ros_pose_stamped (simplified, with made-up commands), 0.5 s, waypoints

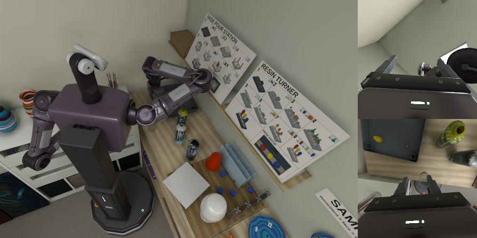R 386 -215 261, 12 -8 -99, -71 -70 -3, 50. L 231 184 429, 0 0 100, -95 32 0, 110. Base. Camera -500 -368 1174, 63 0 -78, 11 -99 9
right_pose: {position: {x: 0.3859, y: -0.2150, z: 0.2610}, orientation: {x: 0.919, y: -0.387, z: 0.069, w: 0.015}}
right_gripper: {position: 0.0498}
left_pose: {position: {x: 0.2309, y: 0.1841, z: 0.4289}, orientation: {x: 0.000, y: -0.001, z: 0.582, w: 0.813}}
left_gripper: {position: 0.1100}
base: {forward: 0.0000, left: 0.0000, turn_left: 0.000}

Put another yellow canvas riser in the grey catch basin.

right_pose: {position: {x: 0.3862, y: -0.2136, z: 0.2614}, orientation: {x: 0.920, y: -0.386, z: 0.069, w: 0.015}}
left_pose: {position: {x: 0.2309, y: 0.1856, z: 0.4286}, orientation: {x: 0.000, y: -0.001, z: 0.582, w: 0.813}}
base: {forward: -0.0036, left: -0.0060, turn_left: -0.070}
